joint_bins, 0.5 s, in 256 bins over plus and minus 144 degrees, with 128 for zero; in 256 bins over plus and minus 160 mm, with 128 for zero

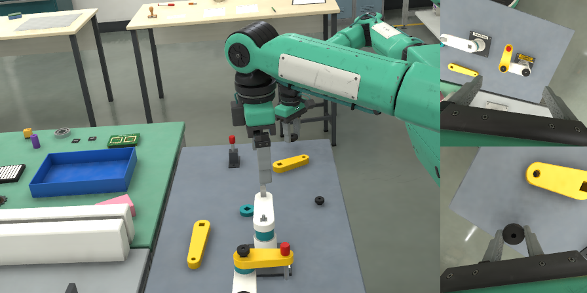R joints 96 89 -107 125 -96 81 -96, 405 -449 45, 1 1 -100, 74 67 1, 36. L joints 141 43 -121 89 -55 98 -142, 567 298 400, 0 0 -100, 0 100 0, 110. Torso joints 577. Base. Camera 630 1148 888, 1 -88 -47, -99 4 -10

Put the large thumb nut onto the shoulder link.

134 115 129 131 134 132 127 62 128 128 128 128 128 128 128 255 128 128 128 128
